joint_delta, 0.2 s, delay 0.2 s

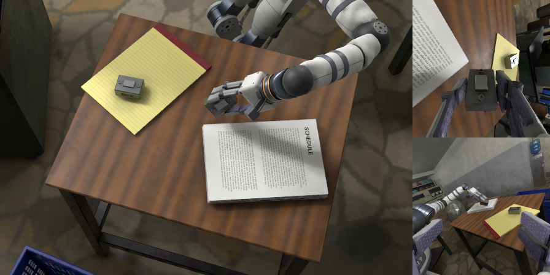R joints 152 66 45 107 16 -55 99, 405 -121 236, 1 100 -7, 93 -4 -38, 120. L joints 150 103 70 99 115 74 31, 397 451 108, 52 -46 -72, 38 -63 67, 49. Torso joints 364. Camera 800 1034 1367, -23 -37 -90, -88 48 2

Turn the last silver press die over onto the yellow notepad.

R491499498498502499493500 L518513471514507476033490 T503
